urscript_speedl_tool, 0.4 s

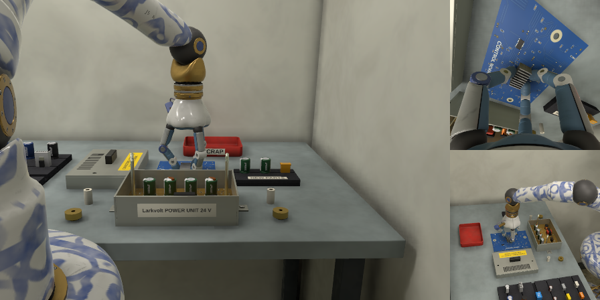R -71 256 791, 1 100 0, 100 -1 5, 20, tips 0 -25 146, 12 8 143, -12 8 143. Base. Camera 274, 0 26 96, 100 -2 0

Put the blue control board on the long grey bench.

speedl(in_tool([0.000, 0.000, 0.001, 0.00, 0.00, 0.00]), a=5)
rq_move(201)
set_thumb([0.000, -0.036, 0.008])
set_index([0.015, 0.020, 0.003])
set_middle([-0.015, 0.017, 0.003])
set_base([0.000, 0.000, 0.000])
